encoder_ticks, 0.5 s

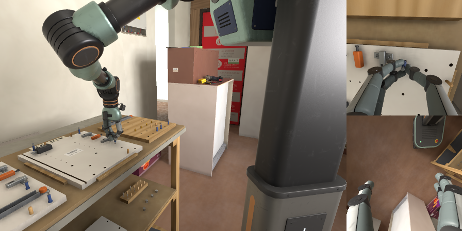R joints -16 87 130 78 -80 -50, 351 -380 280, 0 0 -100, 0 100 0, 126, tips 0 -75 146, 12 74 147, -12 74 147. L joints -27 57 99 51 -61 62, 335 497 64, 13 3 -99, -60 -79 -10, 0, tips 0 7 145, 12 -8 147, -12 -3 145. Torso joints 900. Base. Camera -464 361 393, 95 -15 -29, -16 -99 0
1871,3042,3522,2936,1141,1482,126,0,-75,146,12,74,147,-12,74,147,1739,2700,3174,2627,1356,2755,0,0,7,145,12,-8,147,-12,-3,145,900,0,0,2048

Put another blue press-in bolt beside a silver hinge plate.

1871,3042,3522,2936,1141,1482,126,0,-75,146,12,74,147,-12,74,147,1756,2664,3151,2606,1350,2729,0,0,1,142,12,1,143,-12,-1,144,900,0,0,2048
